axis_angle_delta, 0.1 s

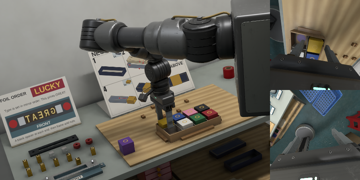R 445 -388 381, 0 0 -100, 0 -100 0, 110. L 373 438 57, 0 0 -100, 84 55 0, 70. Base. Camera -1021 213 832, 89 20 -41, 15 -98 -16

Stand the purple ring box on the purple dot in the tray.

right position: 0.0 0.0 0.0
left position: 0.0 0.0 0.0; gripper: 8.0
base: 0.0 0.0 0.0
